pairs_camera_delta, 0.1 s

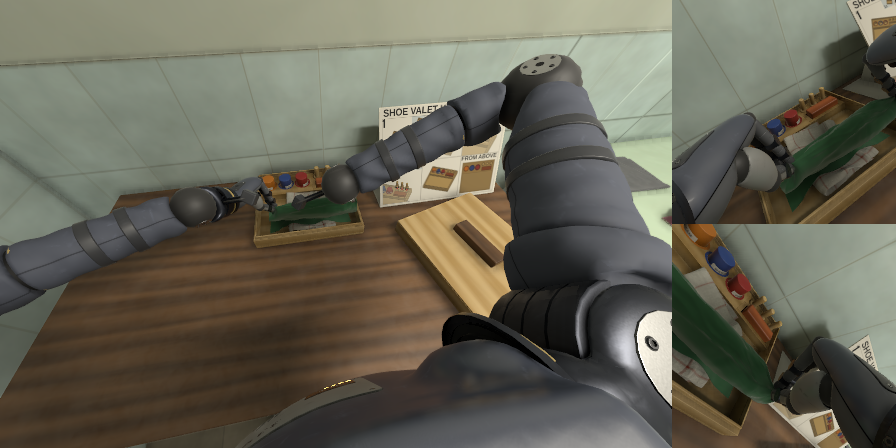R 42 -82 637, 35 39 85, -20 -86 47, 0, tips 15 36 126, 17 48 125, 6 47 125, -10 43 56, -22 42 51. L -174 -52 613, 35 39 85, -4 91 -40, 0, tips 13 -39 124, 19 -49 125, 3 -49 125, -10 -43 56, -22 -42 51. Base. Head -22 52. Camera 580, 0 -62 -79

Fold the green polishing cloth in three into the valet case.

R: position x=-4 y=+1 z=+30 rotation rx=-0.2 ry=+0.2 rz=-0.1 grip=+1 thumb thumb_x=+3 thumb_y=+31 thumb_z=-13 index index_x=+2 index_y=-13 index_z=-6 middle middle_x=-2 middle_y=-13 middle_z=-8 ring ring_x=+0 ring_y=+0 ring_z=+0 little little_x=+0 little_y=+0 little_z=+0 | L: position x=-4 y=+1 z=+29 rotation rx=-0.1 ry=+0.1 rz=+0.1 thumb thumb_x=+5 thumb_y=-24 thumb_z=-11 index index_x=+1 index_y=+14 index_z=-6 middle middle_x=+2 middle_y=+11 middle_z=-6 ring ring_x=+0 ring_y=+0 ring_z=+0 little little_x=+0 little_y=+0 little_z=+0 | base forward=+0 left=+0 turn_left=+0.0
